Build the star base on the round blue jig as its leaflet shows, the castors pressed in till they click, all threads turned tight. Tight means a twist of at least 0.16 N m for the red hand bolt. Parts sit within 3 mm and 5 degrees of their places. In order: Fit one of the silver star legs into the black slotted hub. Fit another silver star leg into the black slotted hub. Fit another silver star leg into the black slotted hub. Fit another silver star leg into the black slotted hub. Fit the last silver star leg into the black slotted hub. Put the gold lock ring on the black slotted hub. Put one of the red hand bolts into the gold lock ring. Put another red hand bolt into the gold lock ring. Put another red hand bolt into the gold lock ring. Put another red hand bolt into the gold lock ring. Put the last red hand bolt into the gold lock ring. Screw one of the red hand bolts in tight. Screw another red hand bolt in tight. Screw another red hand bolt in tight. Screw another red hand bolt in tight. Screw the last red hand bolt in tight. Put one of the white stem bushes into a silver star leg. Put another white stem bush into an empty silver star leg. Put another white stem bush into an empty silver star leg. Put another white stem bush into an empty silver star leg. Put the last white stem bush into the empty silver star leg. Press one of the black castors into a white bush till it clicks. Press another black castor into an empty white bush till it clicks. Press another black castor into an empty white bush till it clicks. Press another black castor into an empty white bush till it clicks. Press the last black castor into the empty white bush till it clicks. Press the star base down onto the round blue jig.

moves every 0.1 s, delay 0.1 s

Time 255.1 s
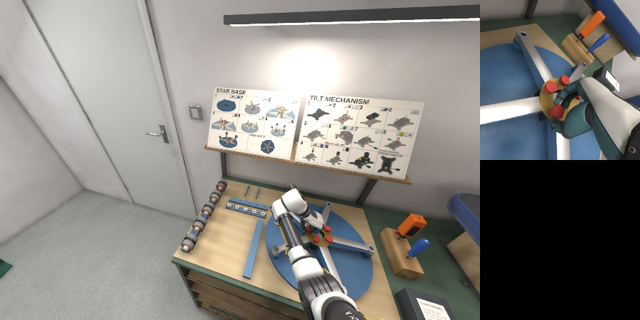C536 R579677360500600500600500500027t515526624i524568625m506568625r490543556l478542551e549629281 E487535

R500498499500446500500m501500500r500497503l500500503
R500498499500447500500i500501500r500498506l500499503
R500498499501447500500m500501500r500500504
R499499499501447500500r500500503l501498504
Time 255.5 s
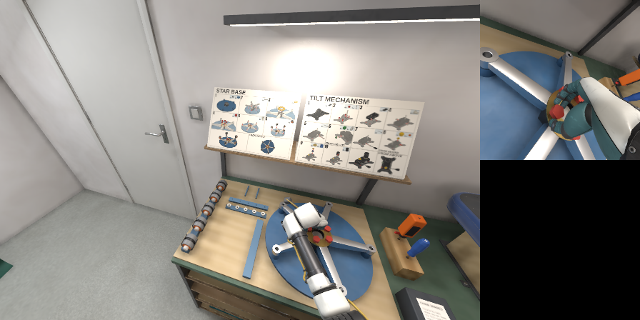C536 R579676360500600499573500568027t515526624i524568625m506567625r490540561l478541554e560635264 E487535

R499499500500446500500r500500502
R500499500500447501500r500500502l501499504
R500498500500449501500r500500502l500500502
R500498499500452501500r500500502l500500502
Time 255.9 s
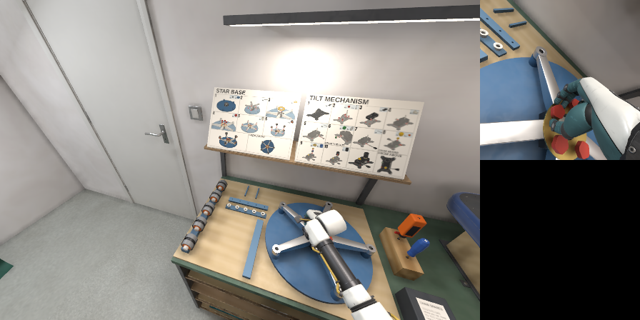C536 R579677359501600500507500600028t515526624i524569625m506568625r490540564l479539558e579630255 E487535

R499498500500455501500r500500502
R500498500500456501500
R500498500500457501500
R500498500500457501500t500504500i500496500m500495500
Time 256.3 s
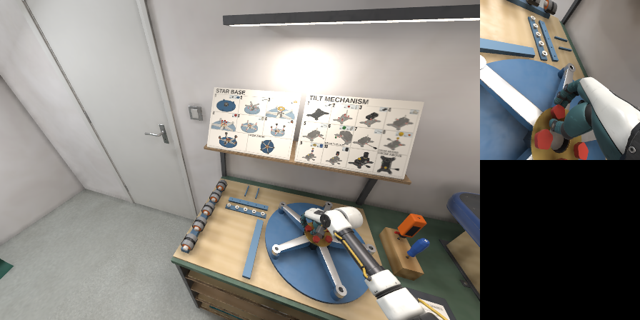C536 R579677359501600500446500584028t515526624i524569625m506569625r490540566l479539560e591621259 E487535

R500498501499456501500
R499497501499458501500t500501500i500501500m501500500
R498497500500473501500t500511497i499497499m500496498r500500499l500500499
R498497499501494500500t501520493i499492497m500492496r500500497l501500497
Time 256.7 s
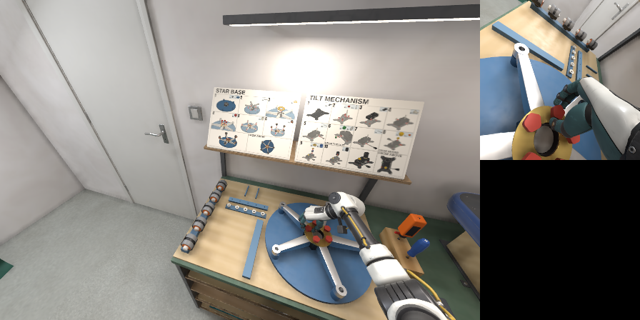C536 R579677359500600500409500541024t516527625i524567625m506566625r490540566l479539560e589617273 E487535

R499498499500519499500t501525491i499490497m499490496
R499498499500537500500t502529488i499489496m499488494r500500497l501501497
R499497499500544500500t502530487i498488496m499487494r500500497l501500497
R498497500501544500500t502524491i498491498m500489496l500500498
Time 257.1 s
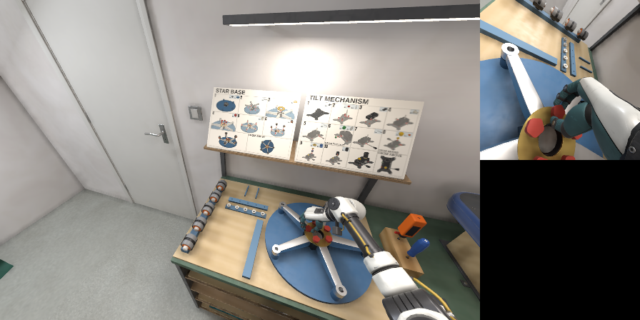C536 R579677359500600499425500566019t516531624i524564624m506565624r490540562l479540556e591618269 E487535

R498497501501543500500t501518494i499493498m500491497r500500497l500500498
R498497500501544500500l500500498
R499498501500544500500r500501497l500501498
R499498501500547499500
